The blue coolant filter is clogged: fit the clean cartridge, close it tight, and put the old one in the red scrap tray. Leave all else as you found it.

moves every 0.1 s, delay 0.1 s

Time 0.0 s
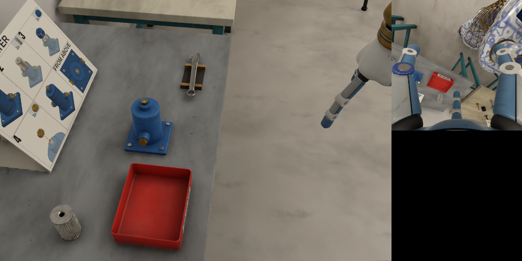C549 R573629372499600501489500401142t500418647i571541647m429541647e610579300

hold
B502497500
B507488499
B513476499
B518465498
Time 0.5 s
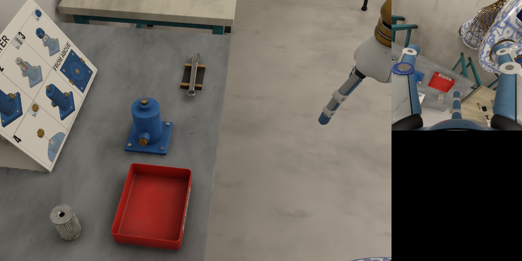C549 R572629376499600501489501401142t500418647i571541647m429541647e609579303

B522457497
B526451497
B528448497
B528448497
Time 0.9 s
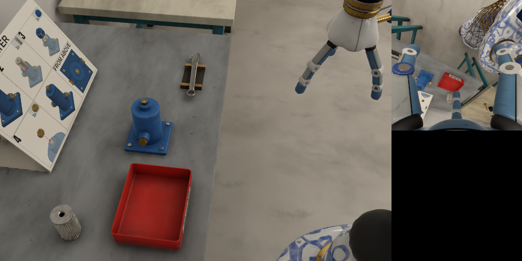C549 R564629397499600501488501401142t500418647i571541647m429541647e602579322

B526450498
B524455498
B520463498
B514473498
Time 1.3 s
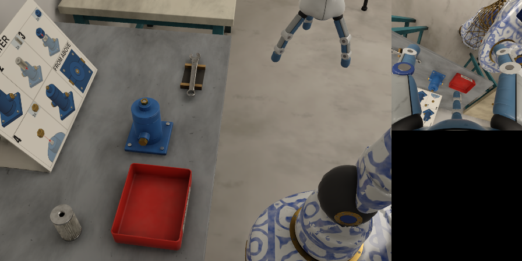C549 R556629420499600500488500401142t500418647i571541647m429541647e593579345

B508484499
hold
hold
hold
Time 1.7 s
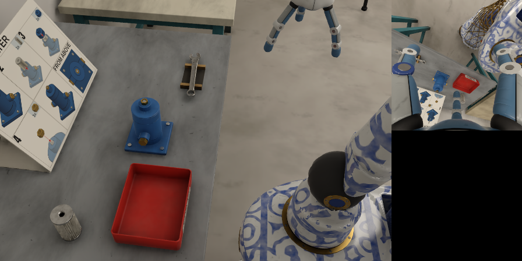C549 R554629426499600500487500401142t500418647i571541647m429541647e590579353

hold
hold
hold
hold
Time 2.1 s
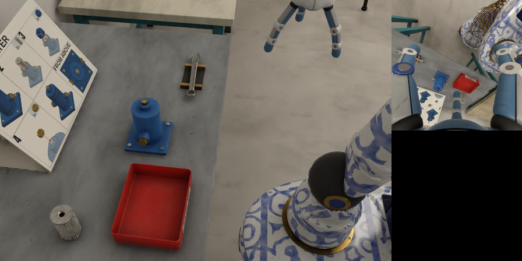C549 R554629426499600501487500401142t500418647i571541647m429541647e590579353

hold
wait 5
R496501500500505500500t500502500i498499500m502499500
R492502500500511500500t500508500i493496500m507496500
R485505500500520500500t500512500i490494500m510494500
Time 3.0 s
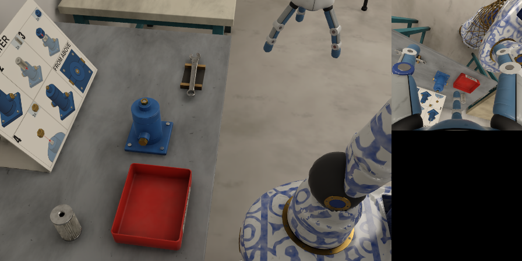C549 R554629426499600501486500401142t500418647i571541647m429541647e589578353

R478508500500530500500t500511500i490495500m509495500
R470510501500540500500t500508500i491495500m509495500
R465511501500546500500t500506500i491495500m509495500
R463512501500549500500t500505500i491494500m509495500
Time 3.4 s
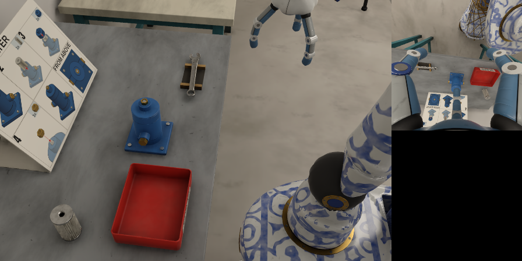C549 R544633426500600500443500418120t500432647i559534647m441534647e581577353

R463512501501550500500t500505500i491495500m509495500
R463512501501550501500t500507500i491495500m509495500
R463512500501551501500t500508500i490495500m509494500
R463512500500551501500t500508500i490494500m509494500
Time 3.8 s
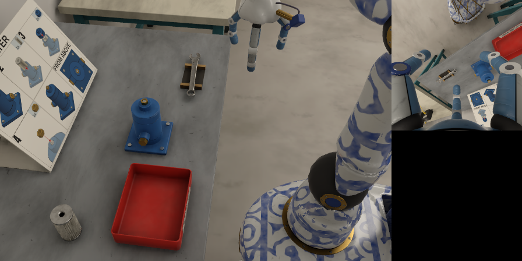C549 R527638426500600500402500480099t500439647i548528647m452528647e570575356

R462513501500550501500t500508499i490494496m510494496
R462513501501550501500t500508499i490494491m510494492
R463512501501550501500t500508500i490494488m511494489
R463512501501551501500t500510497i490494489m511494489
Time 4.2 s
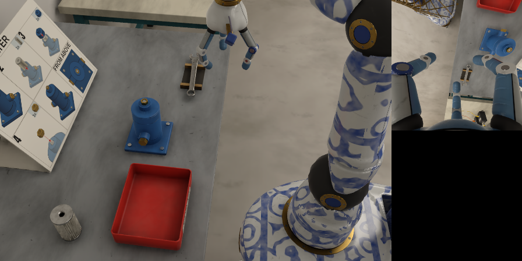C549 R512644426500600500412500547077t500448647i537522645m462522645e559576361

R462512501501551501500t500512493i490494494m510495493
R462512500501550501500t500512489i490495497m509495496
R463512500501550501500t500512489i494497499
R463512501501550501500t500510493i495497500m505497500
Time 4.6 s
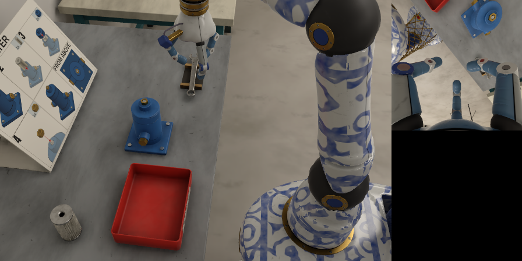C549 R494650426501600500480500598045t500463640i523513633m476514633e546579364

R463512501501551501500t500508497i496498500m504497500e466512502
R463512501501550501500t500506499i497498500
R463512500501548501500t500505500m502499500
R468510501501542501500t500504500
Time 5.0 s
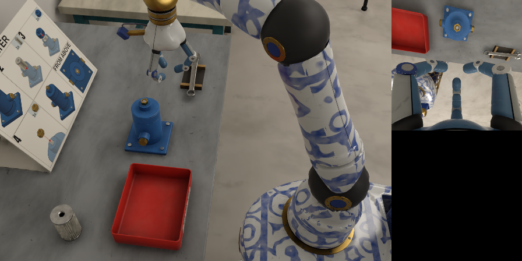C549 R477656427501600499555500583030t500474633i518511633m481510633e530584366

R475508501501535501500t500503499i499499499m501500499
R483505500501524501500t500505498i495497497m505497497
R490502500501514501500t500501499i499499499m501499499
R496501500501507501500t500503499i496498498m505497498
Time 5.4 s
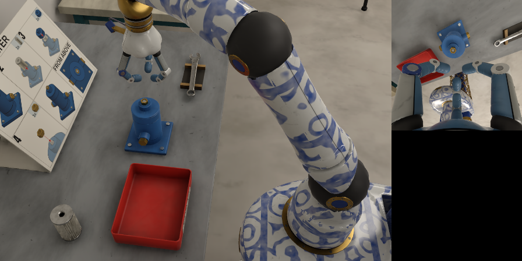C549 R465660427501600499590500544024t500479632i516509632m483510632e520590367

Rt500500501i503501501m498501501
hold
Ri503502502m497502502
R500500500
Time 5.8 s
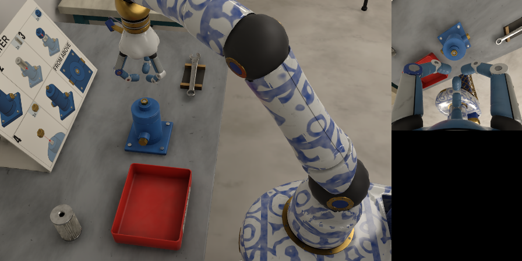C549 R464661427500600500593500538021t500480632i516509631m484509631e519591366

R499505500
R498512500
R497520499
R496527499
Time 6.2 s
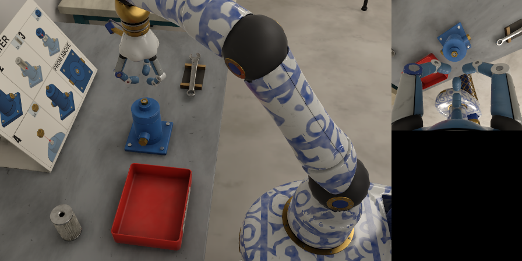C549 R464662427500600500592500538024t500480632i517510633m483510633e519591366

R496528499
R496524500500499500500
R498520500
R499516500
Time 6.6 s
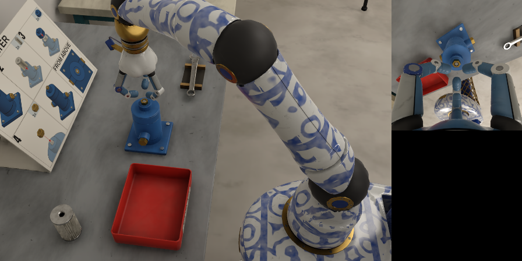C549 R462674426500600500592500538024t500480632i517510633m483510633e515594367

R500513500
R500510499t500503500i498498500m503499500
R500505500t500506500i496497500m504497500
Ri496497500m504497500
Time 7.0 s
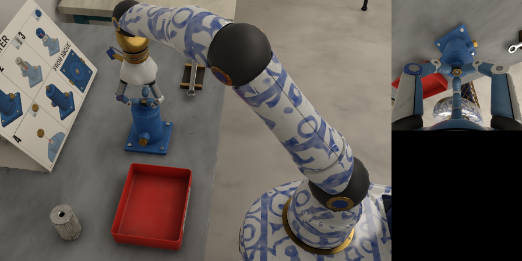C549 R462681426500600500592500539023t500480633i517510633m483510633e514595367

Rt500504500i495498500m504497500
R500500500t500504500i495498500m500500499
Rt500504500i499500499m500500499
Rt500500499i497499498m504498498
